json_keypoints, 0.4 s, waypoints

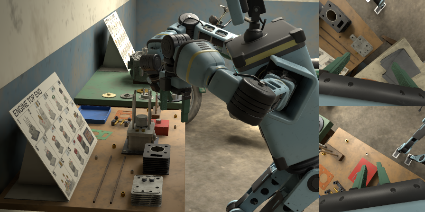R 423 -240 179, -36 -37 -85, -71 70 0, 26. L 389 332 316, 0 0 -100, -55 83 0, 110. Base. Camera 380 1592 760, 4 -95 -32, -100 -5 3
{"right": {"points": [466.4, -195.6, 281.4, 439.4, -256.4, 179.0, 406.5, -224.1, 178.8]}, "left": {"points": [388.7, 332.7, 435.6, 352.6, 386.4, 315.4, 424.4, 278.0, 315.7]}, "base": [0.0, 0.0, 0.000]}

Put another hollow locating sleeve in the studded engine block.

{"right": {"points": [446.9, -285.7, 195.7, 398.3, -324.8, 90.6, 384.5, -280.9, 90.7]}, "left": {"points": [388.8, 332.8, 435.4, 352.6, 386.5, 315.3, 424.5, 278.1, 315.6]}, "base": [0.0, -0.1, 0.000]}
